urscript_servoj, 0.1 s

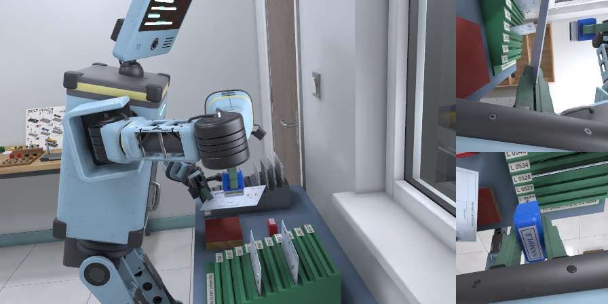R joints 110 45 -89 135 97 -90 -92, 311 -158 274, -1 1 -100, 5 -100 -1, 26. L joints 4 56 -45 128 -33 18 -53, 241 78 138, 29 -95 -7, -32 -16 93, 0. Torso joints 488. Base. Camera 260 -1280 681, 4 96 -27, 99 -6 -8
servoj([1.9181, 0.7906, -1.5450, 2.3637, 1.6862, -1.5786, -1.6138]) # right
rq_move(194) # right
servoj([0.0682, 0.9827, -0.7933, 2.2358, -0.5676, 0.3058, -0.9315]) # left
rq_move(254) # left
set_torso([0.488])
set_base([0.000, 0.000, 0.0000])

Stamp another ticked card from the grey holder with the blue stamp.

servoj([1.8416, 0.6698, -1.6030, 2.3431, 1.5721, -1.5263, -1.5300]) # right
rq_move(255) # right
servoj([-0.1546, 0.8585, -0.6764, 2.2106, -0.5173, 0.3029, -1.0420]) # left
